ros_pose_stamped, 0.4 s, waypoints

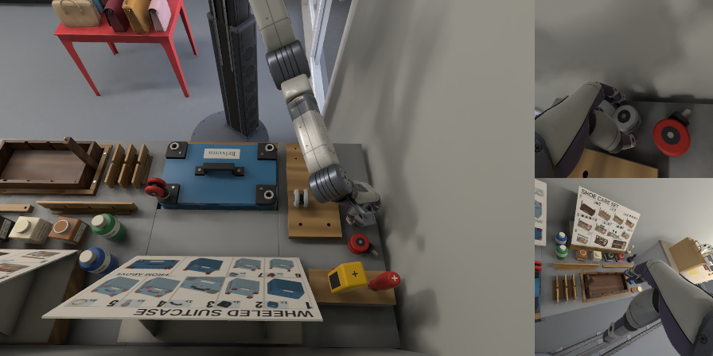R 446 68 466, 0 0 -100, 100 0 0, 96, tips 15 -12 123, 21 106 124, 4 106 125, -13 107 122, -28 104 102. L 244 797 27, 9 25 -96, 94 -35 0, 48, tips 15 -18 124, 23 -81 125, 6 -81 125, -10 -40 65, -21 -39 59. Base. Camera 618 762 723, -38 -30 -87, -63 78 1
right_pose: {position: {x: 0.4462, y: 0.0678, z: 0.4655}, orientation: {x: -0.707, y: -0.707, z: 0.000, w: 0.000}}
right_gripper: {position: 0.0960}
right_thumb: {thumb_x: 0.0149, thumb_y: -0.0120, thumb_z: 0.1231}
right_index: {index_x: 0.0211, index_y: 0.1056, index_z: 0.1242}
right_middle: {middle_x: 0.0039, middle_y: 0.1063, middle_z: 0.1253}
right_ring: {ring_x: -0.0126, ring_y: 0.1067, ring_z: 0.1216}
right_little: {little_x: -0.0282, little_y: 0.1043, little_z: 0.1022}
left_pose: {position: {x: 0.2437, y: 0.7973, z: 0.0274}, orientation: {x: -0.813, y: -0.567, z: -0.109, w: 0.076}}
left_gripper: {position: 0.0484}
left_thumb: {thumb_x: 0.0155, thumb_y: -0.0177, thumb_z: 0.1242}
left_index: {index_x: 0.0232, index_y: -0.0811, index_z: 0.1254}
left_middle: {middle_x: 0.0062, middle_y: -0.0812, middle_z: 0.1249}
left_ring: {ring_x: -0.0098, ring_y: -0.0403, ring_z: 0.0649}
left_little: {little_x: -0.0214, little_y: -0.0394, little_z: 0.0586}
base: {forward: 0.0000, left: 0.0000, turn_left: 0.000}

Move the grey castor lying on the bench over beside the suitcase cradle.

right_pose: {position: {x: 0.4461, y: 0.0677, z: 0.4656}, orientation: {x: -0.707, y: -0.707, z: 0.000, w: 0.000}}
left_pose: {position: {x: 0.2438, y: 0.7976, z: 0.0241}, orientation: {x: -0.813, y: -0.567, z: -0.109, w: 0.076}}
left_gripper: {position: 0.0612}
left_thumb: {thumb_x: 0.0146, thumb_y: -0.0084, thumb_z: 0.1239}
left_index: {index_x: 0.0234, index_y: -0.0842, index_z: 0.1257}
left_middle: {middle_x: 0.0062, middle_y: -0.0846, middle_z: 0.1257}
left_ring: {ring_x: -0.0098, ring_y: -0.0403, ring_z: 0.0659}
left_little: {little_x: -0.0213, little_y: -0.0393, little_z: 0.0597}
base: {forward: 0.0001, left: -0.0002, turn_left: 0.000}
